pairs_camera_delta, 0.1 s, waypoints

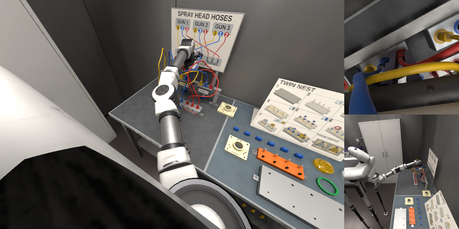R 127 -250 796, 20 50 84, 68 55 -49, 13. Base. Camera 596, 0 -67 -74

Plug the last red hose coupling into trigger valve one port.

position x=+1 y=+10 z=+12 rotation rx=-0.2 ry=-0.2 rz=+0.1 grip=-13 | base forward=-1 left=+0 turn_left=+0.0
